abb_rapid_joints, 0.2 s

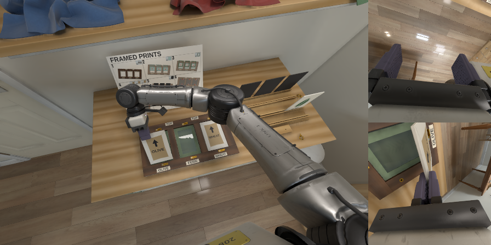R joints 71 3 -85 68 108 -102 -15, 445 64 967, -65 2 -76, -75 12 65, 3. L joints 35 131 -11 139 134 -84 29, 220 380 1282, 0 0 -100, 0 -100 0, 94. Torso joints 475. Base. Head -20 66. Camera 216 -20 1521, 38 -14 -91, -34 -94 0
T_ROB_R: MoveAbsJ [70.5,2.9,-85.3,68.4,108.2,-101.5,-14.6], vmax, fine, tool0;
T_ROB_R: g_MoveTo 3.1;
T_ROB_L: MoveAbsJ [35.3,131.4,-10.9,139.1,134.3,-83.6,29.3], vmax, fine, tool0;
T_ROB_L: g_MoveTo 94.0;
Set_torso [475.4];
Set_base [0.0,0.0,0.0];
Set_head [-19.9,66.0];

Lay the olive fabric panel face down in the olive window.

T_ROB_R: MoveAbsJ [70.4,3.0,-85.3,68.2,108.1,-101.4,-14.6], vmax, fine, tool0;
T_ROB_R: g_MoveTo 0.1;
